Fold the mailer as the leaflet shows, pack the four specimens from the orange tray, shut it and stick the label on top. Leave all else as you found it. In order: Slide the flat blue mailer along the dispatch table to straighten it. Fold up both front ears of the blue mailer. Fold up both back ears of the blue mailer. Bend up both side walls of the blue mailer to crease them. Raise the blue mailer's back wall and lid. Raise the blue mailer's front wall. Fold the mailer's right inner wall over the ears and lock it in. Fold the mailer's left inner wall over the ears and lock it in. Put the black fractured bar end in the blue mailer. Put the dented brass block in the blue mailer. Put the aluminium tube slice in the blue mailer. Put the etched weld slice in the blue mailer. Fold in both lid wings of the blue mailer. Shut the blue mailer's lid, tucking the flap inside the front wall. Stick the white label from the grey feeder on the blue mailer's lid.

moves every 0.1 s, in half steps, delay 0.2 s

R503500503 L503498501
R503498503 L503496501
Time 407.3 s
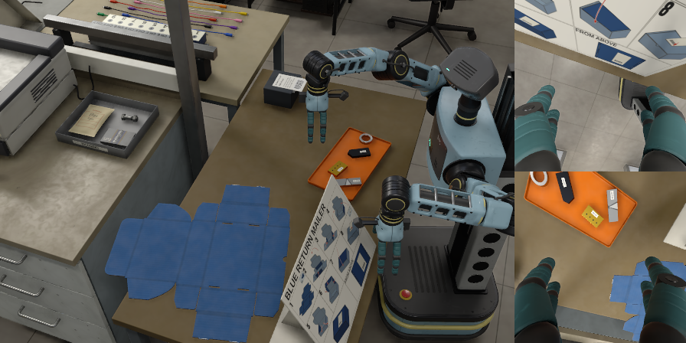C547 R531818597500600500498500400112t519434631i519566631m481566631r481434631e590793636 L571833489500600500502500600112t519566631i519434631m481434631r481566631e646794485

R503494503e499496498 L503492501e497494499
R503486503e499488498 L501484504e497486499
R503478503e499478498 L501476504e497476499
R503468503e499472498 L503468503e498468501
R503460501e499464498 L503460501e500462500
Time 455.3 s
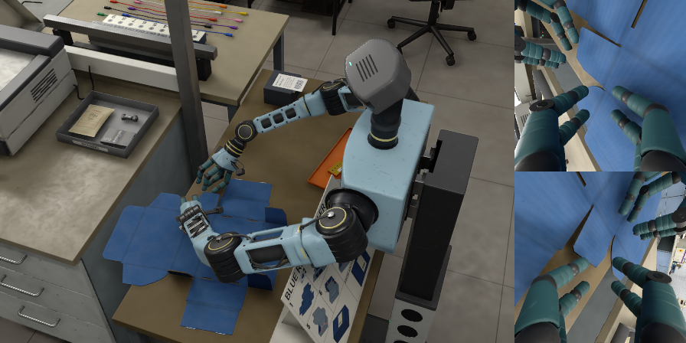C547 R444866579440568459444427462030t518477631i519523631m481523631r481477631e548798604 L434866552483568571517573434029t519523631i519477631m481477631r481523631e473790453

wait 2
L506496498
hold
Rt501499500
hold
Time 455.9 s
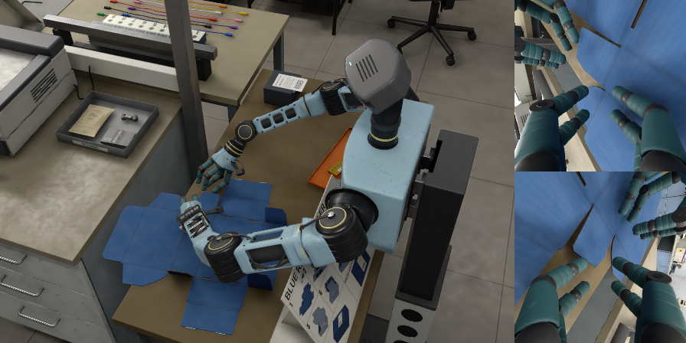C547 R444866580440568459444427462030t518477631i519523631m481523631r481477631e548798604 L434866552483568571516573434029t519523631i519477631m481477631r481523631e473789453

hold
R501498504500494500500 L513490478491504499500t500512500i500488500m500488500r500512500e486472492
R502496506500488500500 L524484458480510499500t500524500i500476500m500476500r500523500
R501496508500484500500 L531480443474514499500t500534500i500466500m500466500r500534500
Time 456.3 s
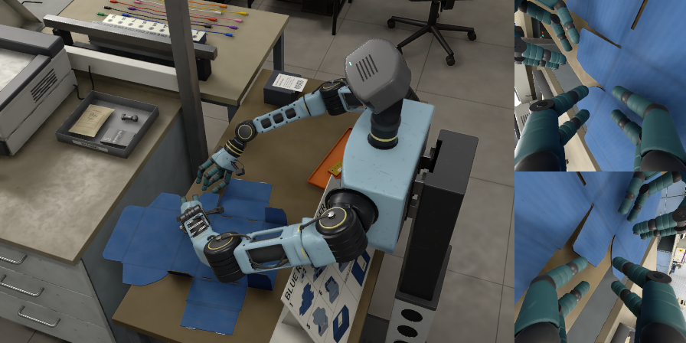C547 R444866580440568458444427461031t519476631i519523631m481523631r481477631e548798604 L435866551483569570516572433032t519524631i519476631m481476631r481524631e473788453

R501496508500484500500t499501500 L534482439471514498500t500532500i500466500m500466500r500534500
R502498510500484500500 L534484439471514498500i500475499m500475499r500525499
R503498507501486502500 L536488439471514498500t500515499
R502498506501490502500 L533492442471514498500t500512497r500506499
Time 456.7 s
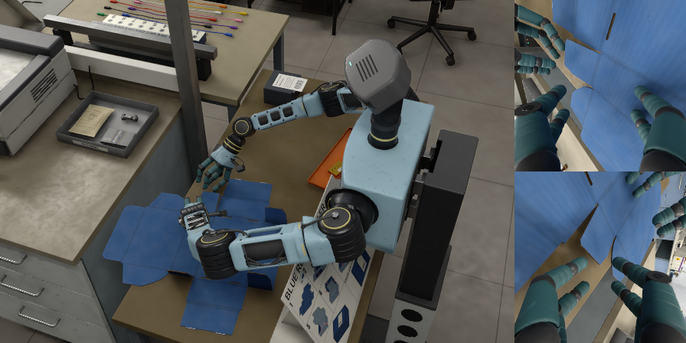C547 R444866581444568453448427456030t519477631i519523631m481523631r481477631e546798602 L439863542488579560511561422102t518558633i519440632m481440632r481560632e469778448

R501498504500492500500 L532492444474514499500t500506498
L531494447474514499500t500501500
L531496447474514499500t500498501e496470489
R502500499 L533500446473512498500
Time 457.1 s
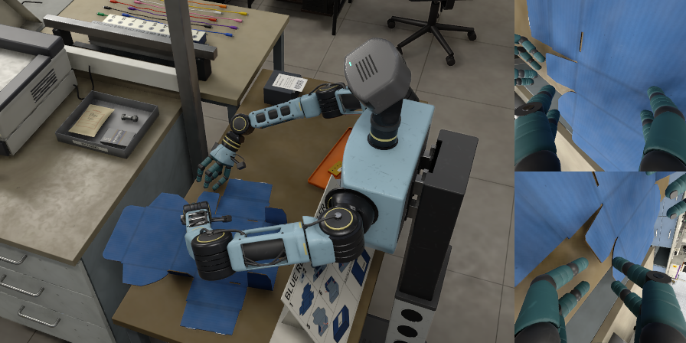C547 R444866582447568450450427453030t518477631i519523631m481523631r481477631e544799601 L445862531493588547503547412112t518568631i519434631m481434631r481566631e468773443

L533500446473512498500
R504502499 L532502444473514498500t500499500
R503502497 L532504444473514498500
R503504497 L532504444473514498500
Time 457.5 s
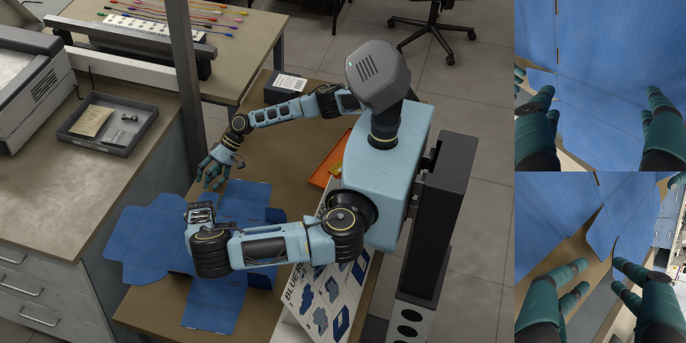C547 R444866582447568450450427453030t518477631i519523631m481523631r481477631e544799601 L449862523496594535498535406112t518566631i519434631m481434631r481566631e467768441

R501504497 L530506445474514499500
R501504497 L531508447474514499500
R503504497 L530510450474512499500
R503504497 L527510455476512499500
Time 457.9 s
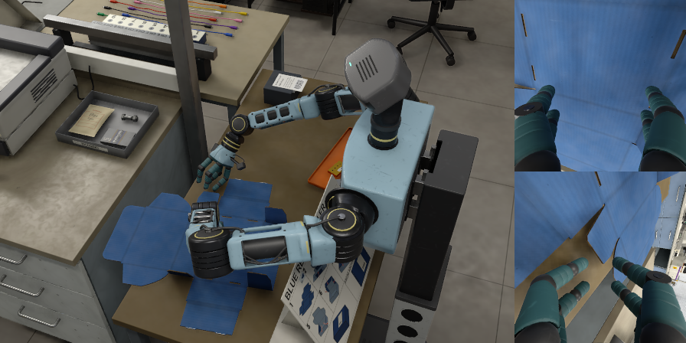C547 R444867582447568450450427453030t518477631i519523631m481523631r481477631e544799600 L454863513498598521490521403112t518566631i519434631m481434631r481566631e467766440

R503504497 L526510457478510498500e501506497
R500504496 L522510463480510499500e501508497
R500504496 L521512466483508500500
L517512472485508500500
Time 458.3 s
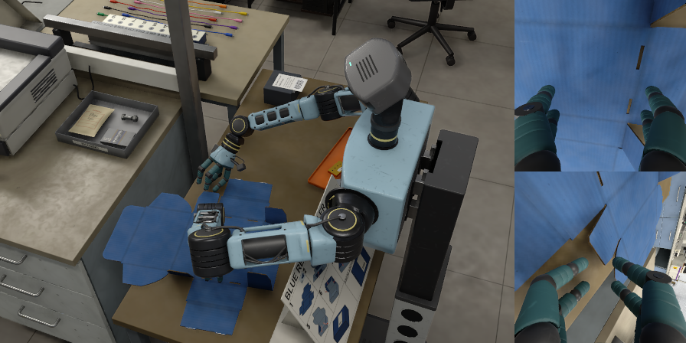C547 R444868582447568450450427453030t518477631i519523631m481523631r481477631e543800599 L458865506500600508484508402112t518566631i519434631m481434631r481566631e467766439

R503502497 L515512477489506500500
R503500497 L509512486493504498500
R502500495 L507514491496502500500
L504516494
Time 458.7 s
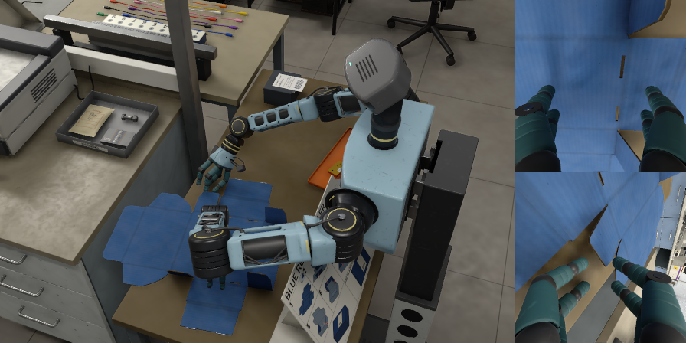C547 R444869581447568450450427453030t518477631i519523631m481523631r481477631e543800599 L460868502500600501480501402112t518566631i519434631m481434631r481566631e467767440

R502500493 L503518497
R502500493 L502522499
R501498491 L502522499e502522506
R500496489 L502516499e503520501
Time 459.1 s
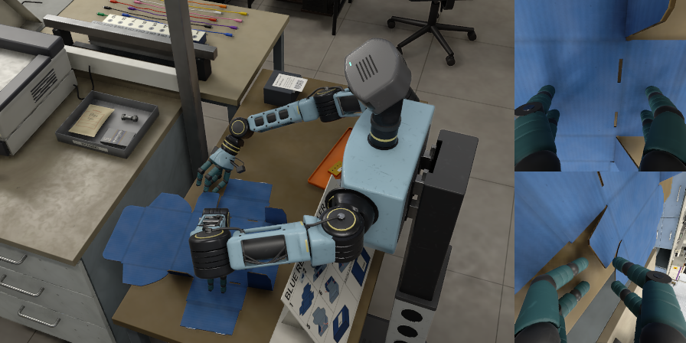C547 R444869580447568450450427453030t518477631i519523631m481523631r481477631e543800599 L461871501500600500479500402112t518566631i519434631m481434631r481566631e467768441

R501494487
R502484484
R502474482
R499466475
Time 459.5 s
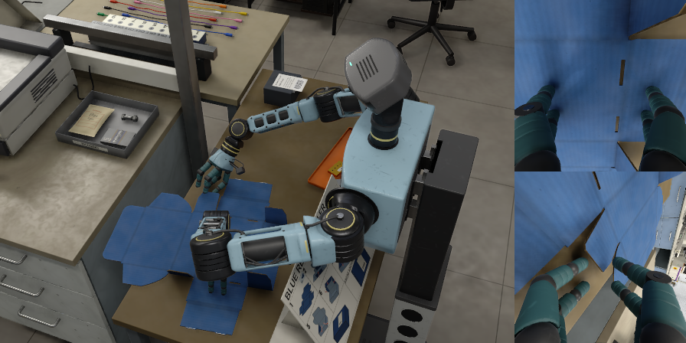C547 R444868578447568450450427453030t518477631i519523631m481523631r481477631e543800599 L461872501500600500479500402112t518566631i519434631m481434631r481566631e468771441

R497460465
R493456455
R491452445e492476514 Lr500499500
R490454437
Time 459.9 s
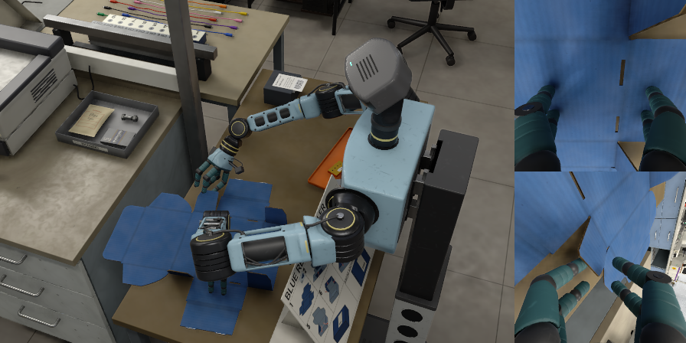C547 R443862574447568450450427453030t518477631i519523631m481523631r481477631e545798602 L461873501500600500479500402112t518566631i519434631m481434631r481567631e468771441

R488460432t501500500
R488474425
R486486422
R486504422 Lm500499501
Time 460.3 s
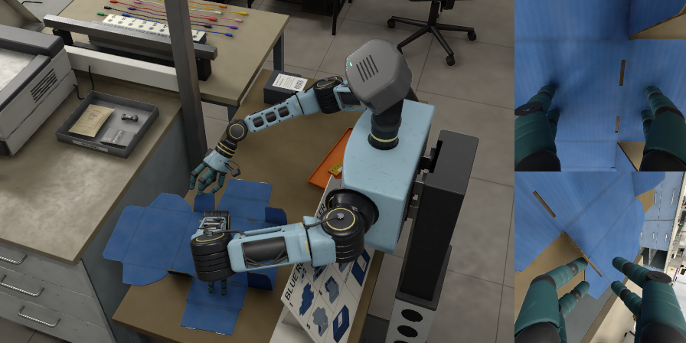C547 R440856561447568450450427453031t519476631i519523631m481523631r481477631e542794603 L461873501500600500479500402112t518566631i519434631m481434631r481566631e468771441

R490518425
R491534433
R493546443 Lr500499501
R494548457
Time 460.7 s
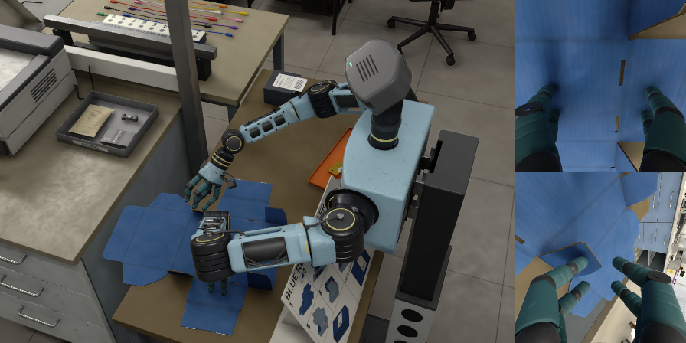C547 R438859549447568450450427453030t519477631i519523631m481523631r481477631e538796597 L461872501500600500480500402112t518566631i519434631m481434632r481566631e468771440

R495540470 Lm500500499
R498526484t499501500
hold
hold
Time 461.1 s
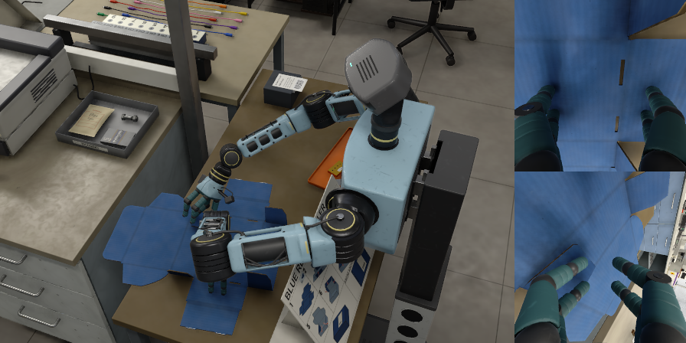C547 R437866544447568450450427453029t519477631i519523631m481523631r481477631e535800591 L461872501500600500479500402112t518566631i519434631m481434631r481566631e468771440

Lt501499500
Rt500499500
Lr500498500
R504490509 L501502504m500501499
R507474523500502500500e508482525 L501502513500502500500
R513462544500504500500t500499500e517474543 L501502525m500501500
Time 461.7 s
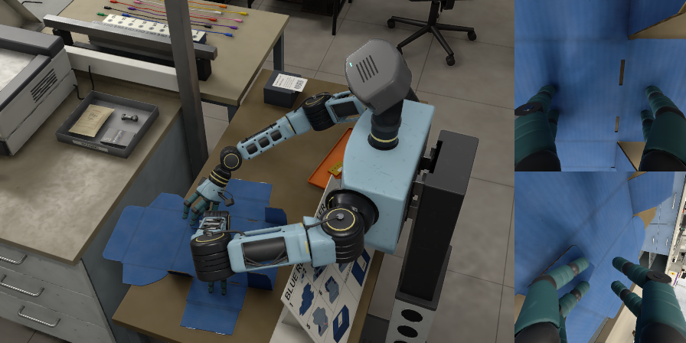C547 R437866544447568450450427453029t518478631i519523631m481523631r481477631e535800591 L461873501500600500479500402112t519566631i519434631m481434631r481566631e468771441

R516456562500506500500 L501502536500504500500t499500500
R521454580500506500500 L501502547500506500500
R522452594500506500500 L502502553500508500500
R526448610500508500500 L502502559500508500500m500499500
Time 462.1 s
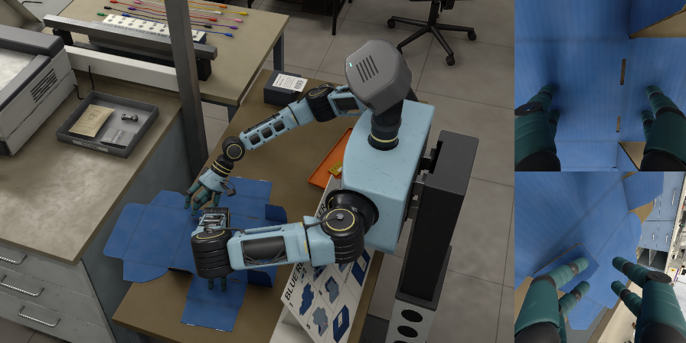C547 R440858556445568452449427455030t518477631i519523631m481523631r481477631e539795599 L461873507501600500477500403112t519566631i519435631m481435631r481566631e468772445

R531438621500508500500 L502502564501508502500t500499501r500498501
R533438612500508500500 L502502564501508502500i500499500m500498500
R531448584e542470541 L501502562501510502500
R535470546506496500500e531474531 L502502553500508500500
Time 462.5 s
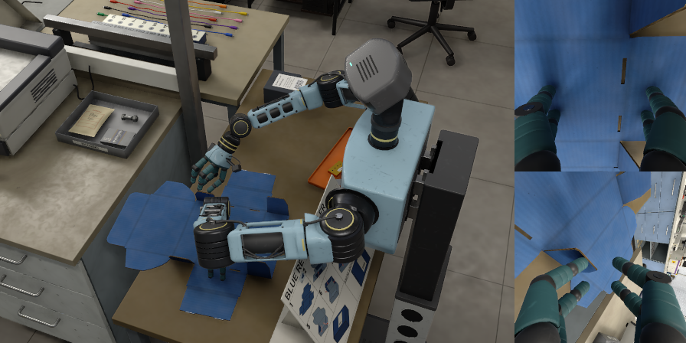C547 R444849573443568454447427457030t518477631i519523631m481523631r481477631e548791609 L460873516500600500473500404112t519566631i519435631m481435631r481566631e468774453

R546490514514486497500 L501502547500508500500i500499500
R561506491524476495500 L501502540r500499501
R572514480531468492500 L501502536501506502500m500499500
R578522476535464491500 L502502532
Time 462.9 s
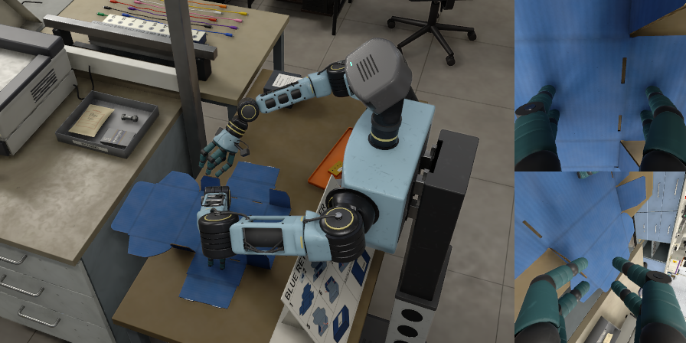C547 R453847578448573457450432447030t518477631i519523631m481523631r481477631e554787614 L460872525500600500469500405112t519566631i519434632m481434631r481566631e470776460

R575528473535462491500 L501502525500504500500
R571538468533464491500 L502502521i500499499
R565550464531464490500 L502504516500502500500
R561564459529466491500 L501504513
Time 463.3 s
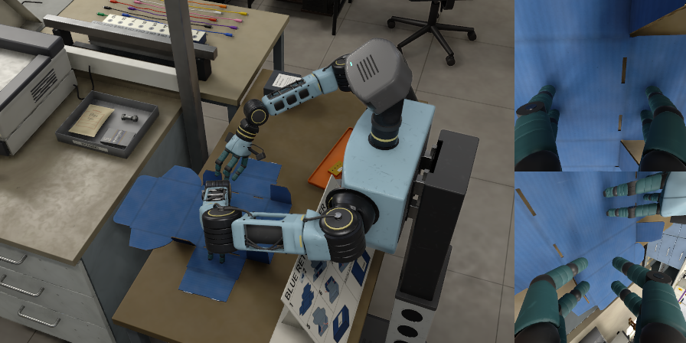C547 R466852573460584463460448425030t518477631i519523631m481523631r481477631e557784616 L460872529501600500467500406112t519566631i519434631m481434631r481566631e471777464

R559576453527466492500e480514487 L502502510501502502500m500499499
R549568459523472493500 L501502508e504498516
R528542474 L501502504500502500500
R513518489 L501502502
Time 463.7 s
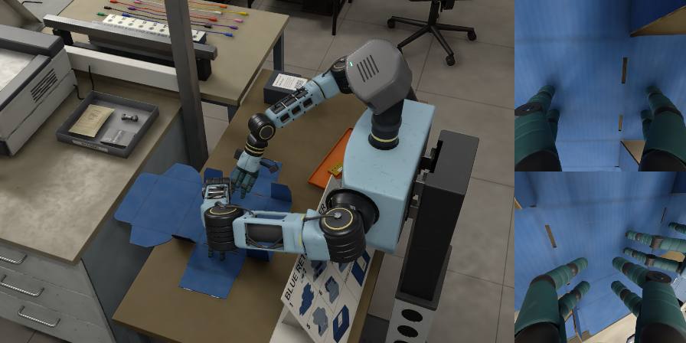C547 R474863567470590469472460413030t518477631i519523631m481523631r481477631e555786615 L460872531500600500466500406112t519566631i519434631m481434631r481566631e472778466

Li500499500
Lt500499500
hold
L502500499t500493500i500506500m500506500r500493500
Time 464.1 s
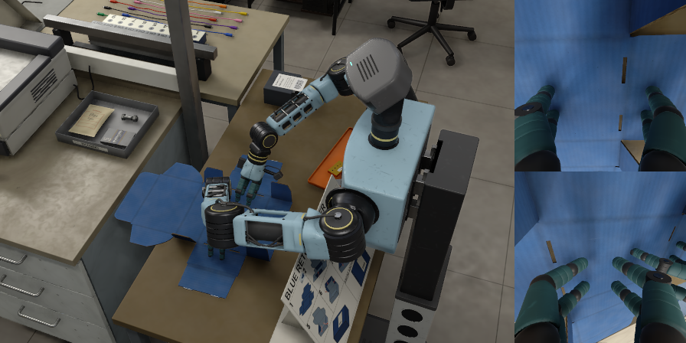C547 R476865566472591470474463411030t518477631i519523631m481523631r481477631e555786614 L460872531500600500466500406112t519566631i519434631m481434631r481566631e472777467

R499508498500498500500 L505492496t500488500i500512500m500513500r500488500
R497516497500496500500 L510482492t500488500i500512500
R496522495500494500500 L509472486500498500500t500489500i500512500m500513500r500489500
R496522495 L506464483500496500500t500489500i500511500m500512500r500489500
R499518496500496500500 L501460480t500488500i500512500m500512500r500489500
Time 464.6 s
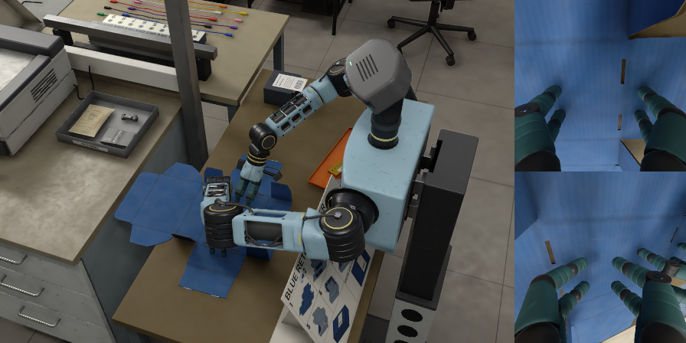C547 R475868565472591469476463410030t518477631i519523631m481523631r481477631e554787613 L461870530500600500467500406089t519552631i519447631m481447631r481554632e471775465

R499512496 L496458480502494499500t500489500i500512500m500512500r500489500
L489454478506490500500t500489500i500511500m500512500r500490500
L480450476513486499500t500488500i500512500m500512500r500489500
R500508496t501498502 L463442472523482499500t500488500i500512500m500512500r500489500
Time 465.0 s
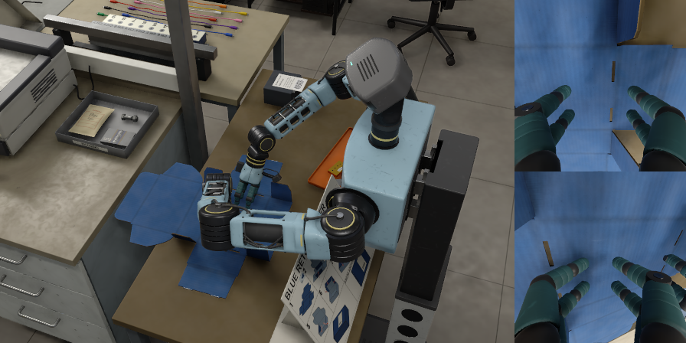C547 R475869566473591469477463410028t518479630i519523631m481523631r481477631e553788612 L461863527500600501469501405066t519540631i519458631m481459631r481543632e469771460

Rt501497502 L452438470532476500500t500488500i500512500m500512500r500489500e490470409
L440436468541472501500t500495500i500512500m500511500r500488500e497472394
Rt500495502 L434440468548470501500t500494500i500505500m500505500r500489500e504482395
L433450471548468501500i500506500m500505500r500494500e511496401
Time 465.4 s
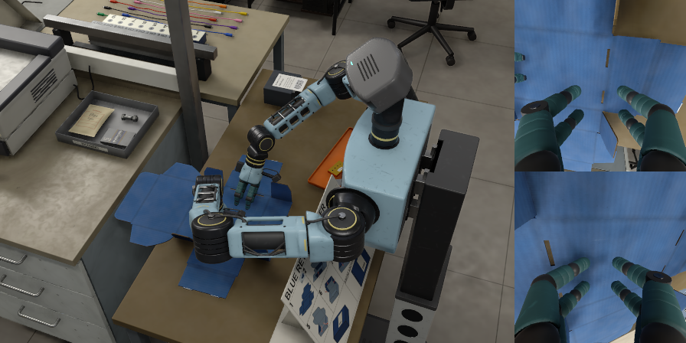C547 R474869566473591469477463410028t519479630i519523631m481523631r481477631e552788612 L452852523498598521484520403038t519526631i519473631m481474631r481529632e467766446

Rt500495502 L434466474547470499500t500495498i500507498m500507498r500493498
Rt500495502 L436484480543470500500t500486496i500523493m500522493r500479493
Rt500494502 L436496484543472500500t499500500i500501500m500501500r500499500
L435508487541472501500t500503501r500503501
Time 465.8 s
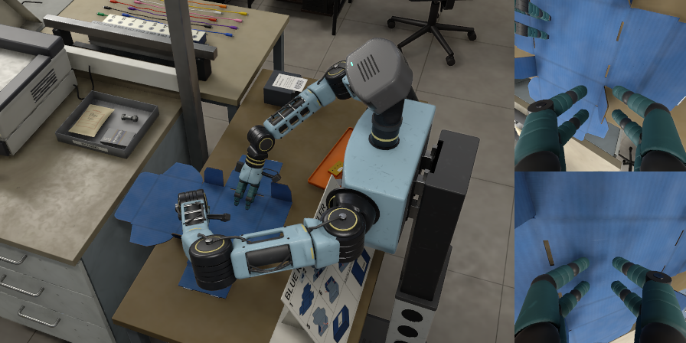C547 R474869565473592470477464410028t519478631i519523631m481523631r481477631e552788612 L442846520494590543499543410024t519520630i519480630m481481630r481520630e469766430

L434514490543472500500m500490503
L435520493541472501500
Rt500494502 L442524495537474501500
L455524496527480502500
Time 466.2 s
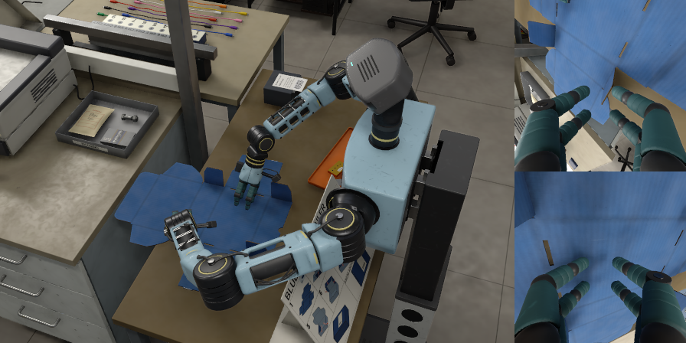C547 R474869565474592470477464410029t519478631i519523631m481523631r481477631e552788612 L429848519484576563515565426029t519523631i519477631m481478631r481522631e472773424

Rt500493502 L469524497518486502500
L485526500
L495530504504496500500
Rt499493502 L503530507
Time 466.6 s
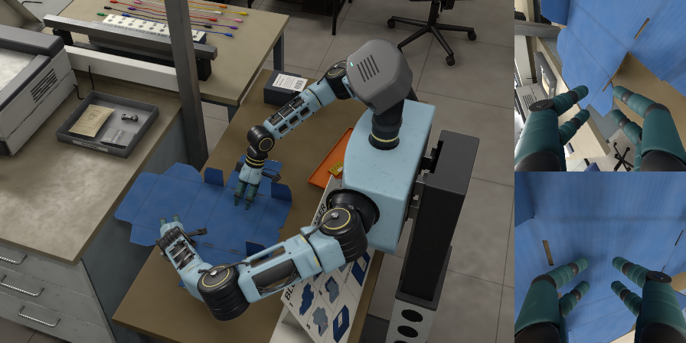C547 R474869565474592470477464410029t519478631i519523631m481523631r481477631e552788612 L424852519479569569520572434030t519523631i519477631m481478631r481523631e473779423

L505530513
L507524519
Rt500493502 L507516523e492504524
L513500538e486488531
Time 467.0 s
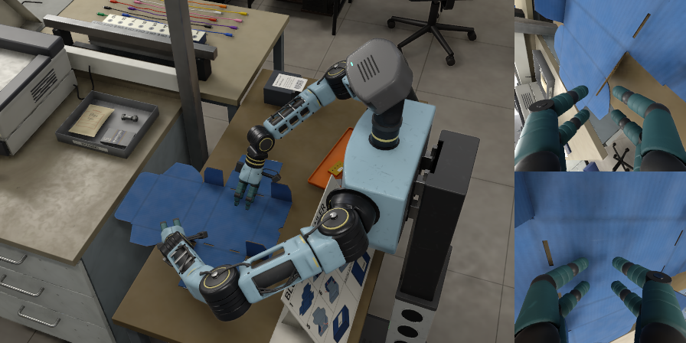C547 R475869565474592470477464410029t518478631i519523631m481523631r481477631e552788612 L425857520479568570520573435030t519523631i519477631m481478631r481523631e473782426

Rt500492502 L518484555e481476540
L523482568e479472551
L525488574e481478561
L525504574e486490568
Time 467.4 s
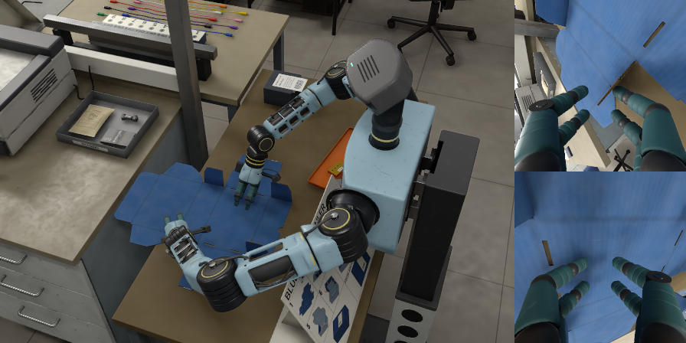C547 R475869565474592470477464410030t518477631i519523631m481523631r481477631e552788612 L428856530479568570520573435030t519523631i519477631m481478631r481523631e471780432

L524518572e493506569
L521536565e500522566
L520548557e506532564
L514548542
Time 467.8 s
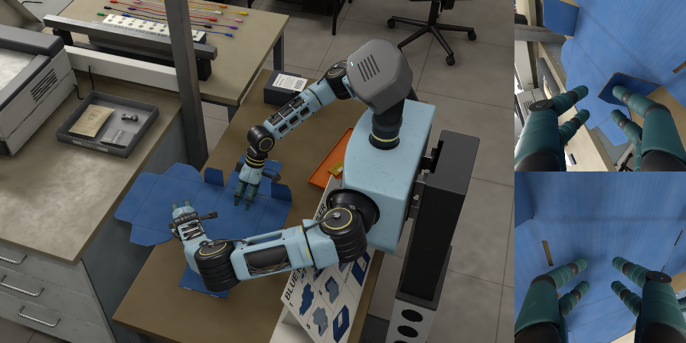C547 R475869565474592470477463410030t518477631i519523631m481523631r481477631e552788612 L432859542479569570520573434030t519523631i519477631m481478631r481523631e469780443

L509540529
L504526516t500500501
Rt500492503
hold
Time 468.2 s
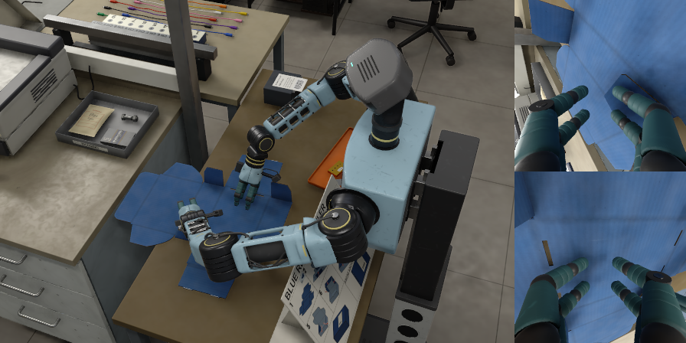C547 R475869565474592470477463410030t518477631i519523631m481523631r481477631e552788612 L433865547479569570520573434030t519523631i519477631m481478631r481523631e471785450

Rt500491503
Rt500491502
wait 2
Lt500500499
L500502500
Rt500491501
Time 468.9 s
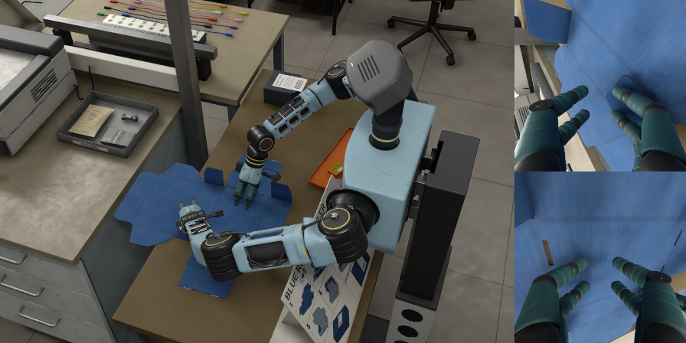C547 R475869565474592470477463410030t519477632i519523631m481523631r481477631e552788612 L433866547479569570520573434029t519523631i519477631m481478631r481523631e471785451

L500502500t500501500
hold
hold
Rt500491502
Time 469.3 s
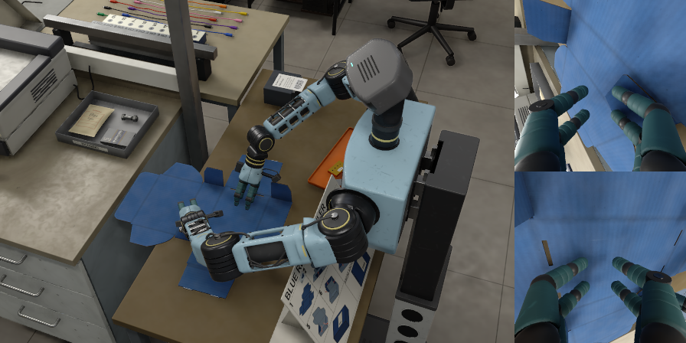C547 R474869565474592469477463410030t519477631i519523631m481523631r481477631e552788612 L433866547479568570520573435029t519522631i519477631m481478631r481523631e471786451

hold
R502504499 L500490494t500502500
R503492503 L497470488t500502501
R505480507 L492450475
R505472513 L491440461
R507470519t500499500 L490436452e490456446
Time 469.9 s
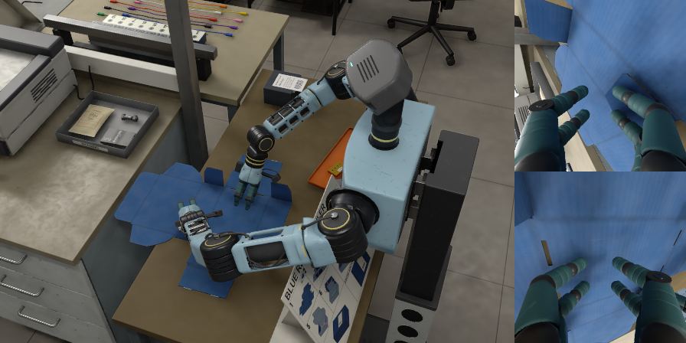C547 R474868565474591469477463410033t519474632i519523631m481523631r481477631e553788613 L432864546479569570520573434031t519524631i519477631m481478631r481523631e470783448

R509472529496504501500t500506499 L492434452t500499500e492454447
R512476547492508501500t500508498 L494436457
R514480570486514501500 L496442463
R517482588482520503500 L498454458
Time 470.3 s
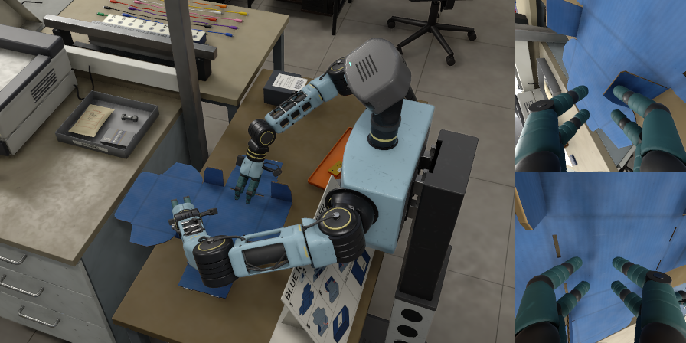C547 R475864569472591468477462411035t519472632i519523631m481523631r481477631e557785616 L430853538478568570520573435031t519524632i519477631m481478631r481523631e468775439

R520482600480522504500 L503472441500502500500
R524482611478524504500 L511492412500504500500
R525480619478524504500 L520508376497508499500
R528482620477524502500 L529520355497510499500
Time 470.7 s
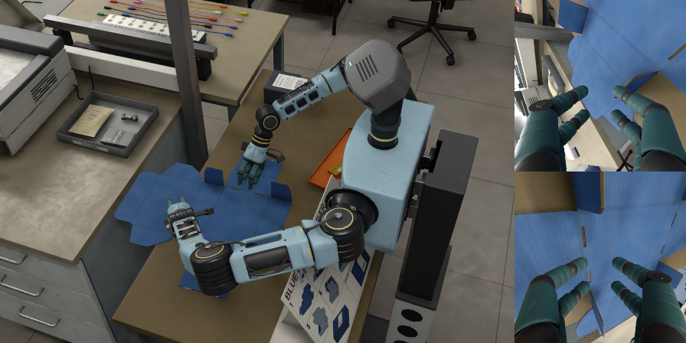C547 R478861584468587462468452418030t519477631i519523631m481523631r481477631e567783620 L429846530479569570520573434030t519523632i519477631m481478631r481523631e470772429

R527488618477524502500 L534528351497510499500
R524498611477524502500e520498503 L537538359496510500500
R519510602478524504500 L535548370495510498500
R516522595478526504500 L537562382495510498500
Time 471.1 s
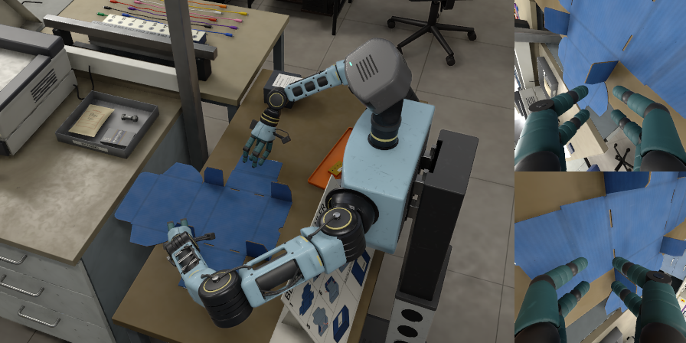C547 R483858604460581456458442431030t519477631i519523631m481523631r481477631e575782621 L433850507482570569517572432030t519523632i519477631m481478631r481523631e479774409

R515534587478526504500 L539576392497510497500
R513534566482520503500 L533568414497508499500
R508524538490512502500 L522544446
hold
